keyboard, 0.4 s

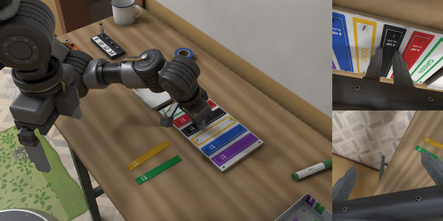R -183 471 395, 0 100 0, 26 0 97, 110. L 83 721 656, 27 94 20, -60 0 80, 19. Camera 746, 0 72 70, 100 0 0

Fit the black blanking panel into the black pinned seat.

L> z13
